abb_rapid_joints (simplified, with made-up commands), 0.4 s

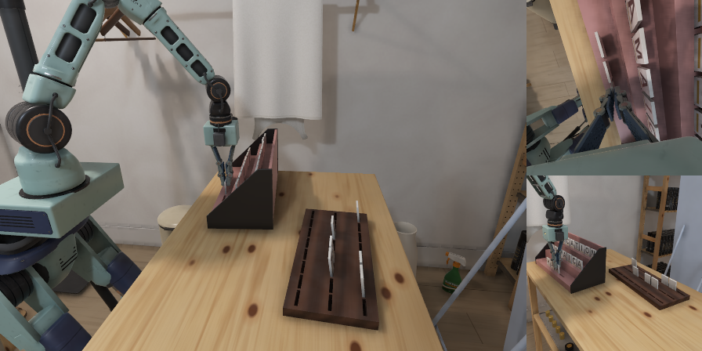R joints -56 29 -21 115 21 37 -74, 373 283 74, 0 5 -100, 100 8 0, 4. Torso joints 335. Base. Camera 647 -647 482, -15 91 -38, 99 15 -3
MoveAbsJ [-55.8,29.4,-21.3,115.2,20.9,37.3,-74.3], v10, fine, tool0;
g_MoveTo 3.7;
Set_torso [334.7];
Set_base [0.0,0.0,0.0];

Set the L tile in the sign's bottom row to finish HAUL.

MoveAbsJ [-55.8,29.4,-21.2,115.2,20.9,37.2,-74.3], v10, fine, tool0;
g_MoveTo 15.0;
